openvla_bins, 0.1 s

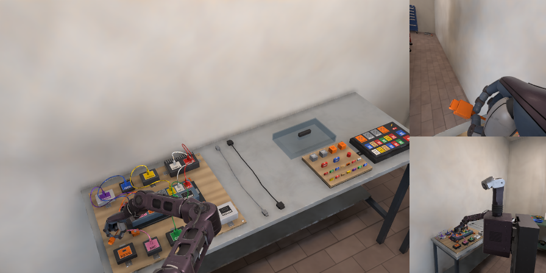R -325 363 1352, -16 95 25, -93 -23 28, 0, tips 14 30 91, 18 43 92, 6 38 53, -8 36 47, -18 35 43. Base. Camera 1311, -6 -75 -65

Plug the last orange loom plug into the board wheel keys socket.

128 128 129 142 125 125 0 128 128 128 128 128 128 128 128 128 128 128 128 128 128 128 128 128 128
